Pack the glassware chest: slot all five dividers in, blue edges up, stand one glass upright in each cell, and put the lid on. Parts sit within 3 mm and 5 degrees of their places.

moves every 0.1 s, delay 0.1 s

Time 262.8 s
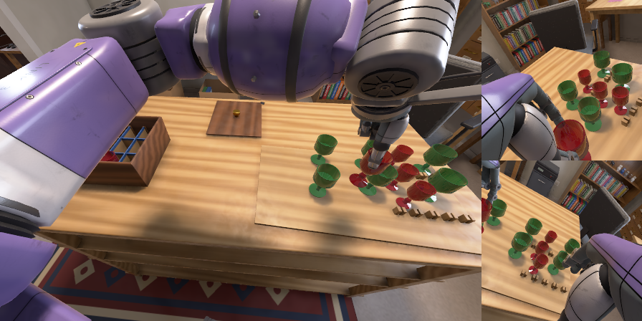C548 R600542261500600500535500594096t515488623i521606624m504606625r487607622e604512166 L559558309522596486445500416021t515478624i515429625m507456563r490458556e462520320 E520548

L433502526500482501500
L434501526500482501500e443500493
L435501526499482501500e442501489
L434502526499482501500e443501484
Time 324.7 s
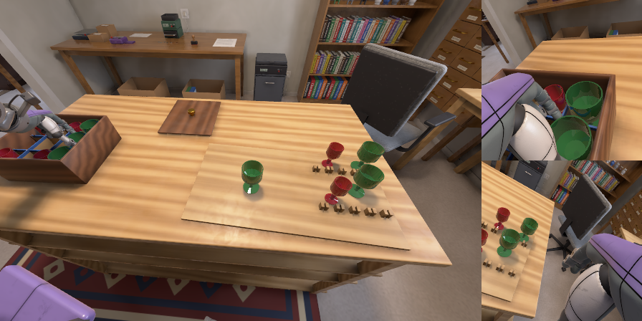C548 R600542261500600500535500594096t515488623i521606624m504606625r487607622e605512166 L369590358523596517560500420039t515490625i515417625m506456570r490459562e374535255 E520548

L500499500m500501504
L498491498m500500502
L498481497
L510473496500501501500e499502493
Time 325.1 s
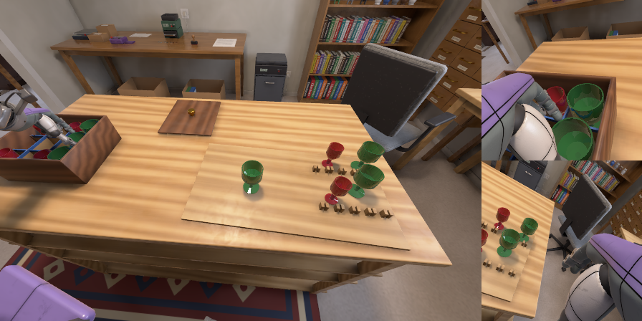C548 R600542261500600500535500594096t515488623i521606624m504606625r487607622e605512166 L368588358523596517560500420039t515490625i515416625m506457574r490459566e374535254 E520548

Re499499500 L527470496500503501500e501503494
L548480494499505502500e500502498
L563492493498506502500e500499501
L571500492498507502500e501497508
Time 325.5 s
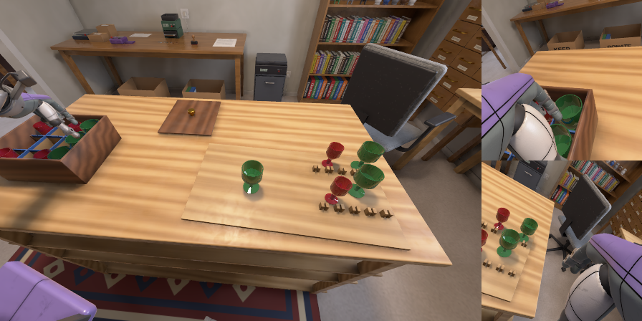C548 R600542261500600500535500594096t515488623i521606624m504606625r487607622e604512166 L386578355522596515555501416039t515490625i515416625m506456574r490459566e374535252 E520548

L573501491498507502500e502496514
L572501491498508502500e503495520
L571501492498508502500e505494527
L573501492498508502500
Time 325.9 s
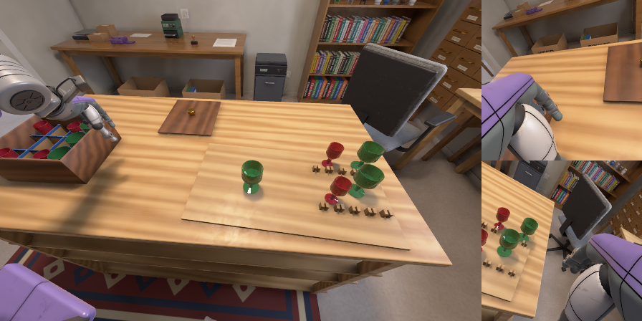C548 R600542261500600500535500594096t515488623i521606624m504606625r487607622e604512166 L416579351519598511546501411039t515490625i515416625m506456574r490459566e375533260 E520548

L572500491498507503500
L571500491498507503500
L573500491499508502500
L571501492499508502500e530487556
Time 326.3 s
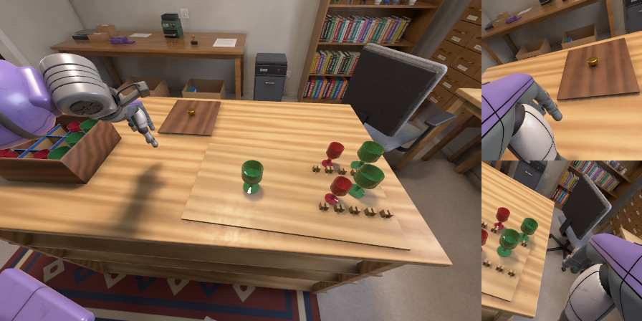C548 R600542261500600500535500594096t515488623i521606624m504606625r487607622e604512166 L446579347516598507536501407039t515490625i515416625m506456574r490459566e382529279 E520548

L572501490499509503500
L572499488499511503500
L571501485498512502500
L571501483499514502500e552489544
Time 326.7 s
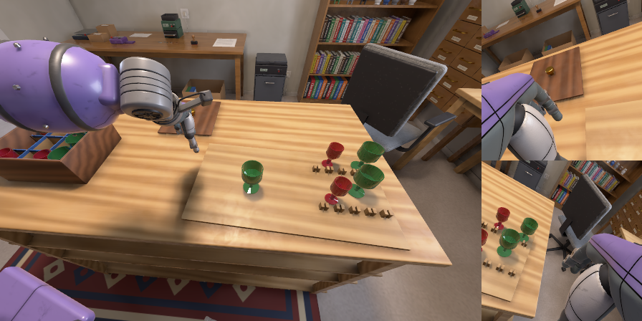C548 R600542261500600500535500594096t515488623i521606624m504606625r487607622e604512166 L475579341513599503522500402039t515490625i515416625m506456574r490459566e400525302 E520548

L570500482499516503500e557489539
L570500481500517503500e560489533
Re500500500 L570500481500517503500e561494527
L570500481500517502500e562496522
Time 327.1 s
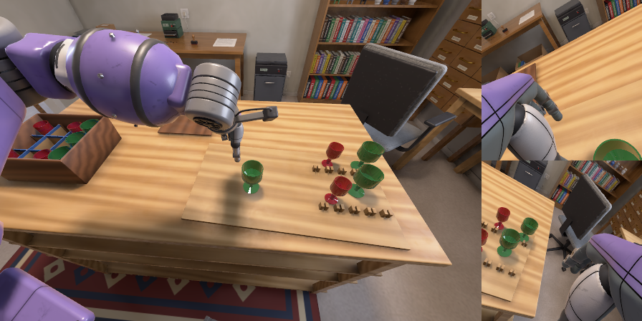C548 R600543261500600500535500594096t515488623i521606624m504606625r487607622e605513166 L501580335509600501502501400039t515490625i515416625m506456574r490459566e418522314 E520548

L570502480500517503500e566497516
L570498481501517502500e563497510
L570499481500517502500e562498504
L570502480500517503500e564502499
